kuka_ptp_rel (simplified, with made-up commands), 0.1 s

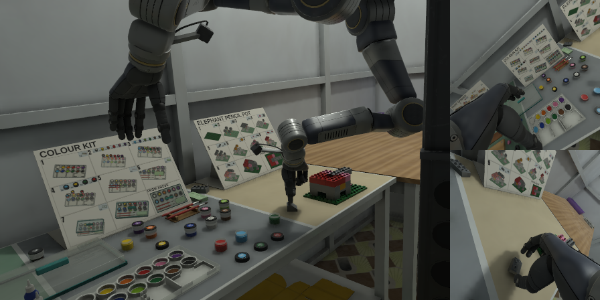R joints 41 -21 -73 89 -56 -92 105, 289 -89 49, 0 0 -100, 35 -94 0, 44, tips 15 17 124, 24 76 126, 6 76 125, -10 40 66, -21 39 59. L joints -2 102 102 113 -68 -98 -129, 362 401 330, 0 0 -100, -95 30 0, 96, tips 15 12 123, 21 -106 124, 4 -106 125, -13 -107 122, -28 -104 102. Torso joints 732. Base. Camera -95 856 422, 53 -82 -21, -85 -52 -9

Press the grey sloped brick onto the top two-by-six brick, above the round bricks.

R: PTP_REL {A1 0.06, A2 0.02, A3 -0.06, A4 -0.06, A5 0.01, A6 0.01, A7 0.03}
R: GRIP(44.4)
